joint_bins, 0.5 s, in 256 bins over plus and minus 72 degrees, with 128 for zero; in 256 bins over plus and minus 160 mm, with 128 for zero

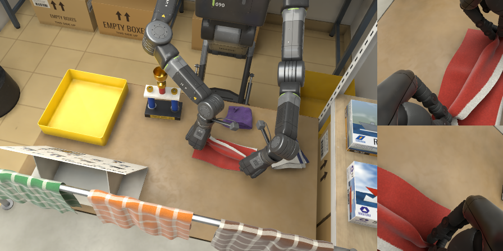R joints 82 3 -107 59 75 -74 77, 529 -9 35, -40 -1 -92, 88 -29 -38, 0, tips 15 33 125, 25 47 125, 7 46 125, -10 43 56, -22 42 51. L joints 58 8 -15 35 44 -88 -40, 580 175 38, -41 -2 -91, -63 73 27, 0, tips 14 -36 125, 21 -41 122, 7 -51 127, -10 -43 56, -22 -42 51. Torso joints 348. Base. Camera 1178 70 1173, -53 -11 -84, -22 98 1

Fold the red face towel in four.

131 130 124 133 130 129 132 0 128 128 128 128 128 128 128 128 128 128 128 128 128 128 128 115 132 129 154 128 122 136 2 128 128 128 128 128 128 128 128 128 128 128 128 128 128 128 126 128 128 128
